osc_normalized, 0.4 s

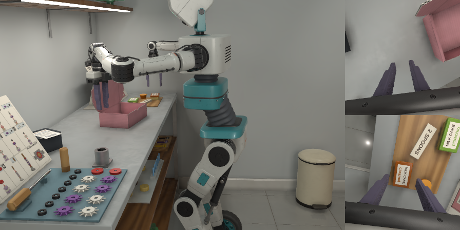R 509 -521 108, 0 1 -100, 96 27 0, 72. L 476 264 144, 0 0 -100, -26 -96 0, 35. Base. Camera -322 1683 512, 30 -92 -25, -95 -30 -3

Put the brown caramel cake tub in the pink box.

[0.007, -0.019, 0.001, -0.004, -0.006, 0.002, -0.12, 0.000, 0.000, 0.000, 0.000, 0.000, 0.000, 0.45, 0.000, 0.000, 0.000]
